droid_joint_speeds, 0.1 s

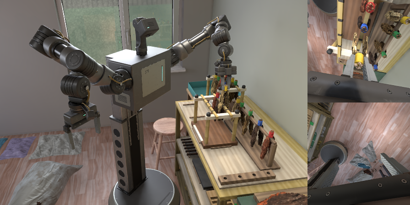R joints 15 136 -22 112 -69 40 104, 269 -599 404, 0 0 -100, 0 -100 0, 110. L joints 132 43 -114 125 -65 20 129, 467 239 348, 18 -18 -97, 71 71 0, 21. Torso joints 766. Camera 940 -1033 931, -55 70 -46, 79 61 -3

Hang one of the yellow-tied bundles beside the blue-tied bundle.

[0.02, 0.00, -0.01, 0.01, 0.00, 0.00, 0.00, 0.00, -0.48, 0.03, -0.08, 0.17, 0.14, -0.59, 0.02, 0.83, 0.000]
